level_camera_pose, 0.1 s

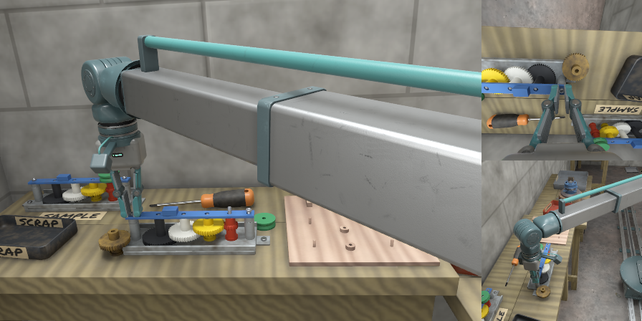R -214 315 635, 0 100 0, -100 0 0, 9. Base. Camera 381, -2 35 94, 100 5 0
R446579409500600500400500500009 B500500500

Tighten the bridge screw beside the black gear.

R446579409500600500407500537000
